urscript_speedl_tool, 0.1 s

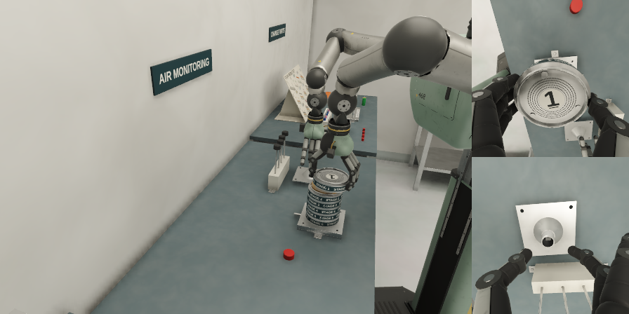R 305 576 1210, 0 100 -1, -33 -1 -94, 54, tips 0 -37 145, 23 101 130, 0 34 147, -23 103 129. L 287 484 863, 1 100 0, -86 1 52, 102, tips 0 63 145, 23 -52 147, 0 -57 147, -23 -53 147. Base. Camera 681, 0 43 90, 100 1 0

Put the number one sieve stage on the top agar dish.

speedl(in_tool([0.000, 0.000, 0.000, 0.00, 0.00, 0.00]), a=5) # right
rq_move(147) # right
set_thumb([0.000, 0.000, 0.000]) # right
set_index([0.000, 0.000, 0.000]) # right
set_middle([0.000, 0.000, 0.000]) # right
set_ring([0.000, 0.000, 0.000]) # right
speedl(in_tool([-0.146, 0.070, 0.012, 0.00, 0.00, 0.00]), a=5) # left
rq_move(79) # left
set_thumb([0.000, 0.000, 0.000]) # left
set_index([0.000, 0.000, 0.000]) # left
set_middle([0.000, 0.000, 0.000]) # left
set_ring([0.000, 0.000, 0.000]) # left
set_base([0.000, 0.000, 0.00])
